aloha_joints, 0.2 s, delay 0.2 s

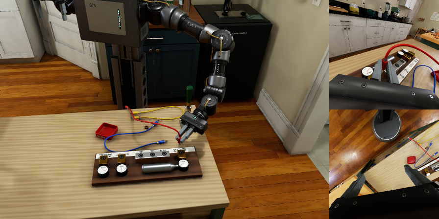R joints 161 19 -121 120 -50 55 -166, 361 -137 494, 0 0 -100, 0 100 0, 110. L joints 68 73 -120 81 34 14 -94, 594 521 135, 87 -41 -29, -43 -90 0, 13. Torso joints 780. Camera 1327 647 879, -75 -20 -62, -27 96 1
[1.184, 1.269, -2.090, 1.416, 0.598, 0.249, -1.641, 0.12, 2.810, 0.331, -2.104, 2.102, -0.868, 0.963, -2.905, 1.00, 0.780]

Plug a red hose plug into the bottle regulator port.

[0.973, 1.169, -2.034, 1.220, 0.842, 0.257, -1.540, 0.00, 2.810, 0.331, -2.105, 2.103, -0.868, 0.963, -2.906, 1.00, 0.780]
